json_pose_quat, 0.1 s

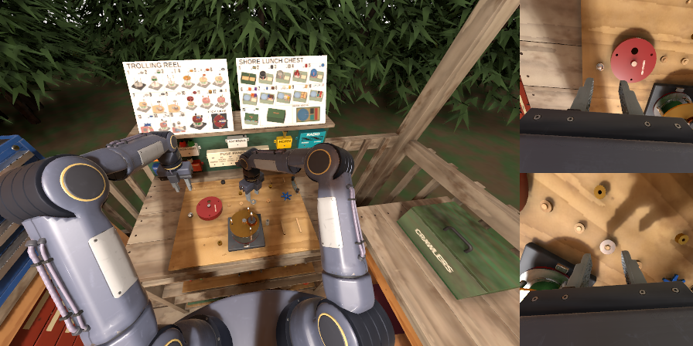R 564 -46 76, 1 0 -100, 64 -76 0, 44. L 554 234 184, 0 0 -100, 0 -100 0, 38. Base. Camera 55 -10 724, 71 -10 -70, -14 -99 0
{"right": {"position": [0.564, -0.046, 0.076], "rotation": [0.001, 0.939, 0.343, 0.003], "gripper": 0.044}, "left": {"position": [0.554, 0.234, 0.184], "rotation": [0.002, 1.000, 0.001, -0.001], "gripper": 0.038}, "base": [0.000, 0.000, 0.000]}

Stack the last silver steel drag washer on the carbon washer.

{"right": {"position": [0.564, -0.046, 0.077], "rotation": [0.000, 0.939, 0.343, 0.003]}, "left": {"rotation": [0.002, 1.000, 0.002, -0.001]}}
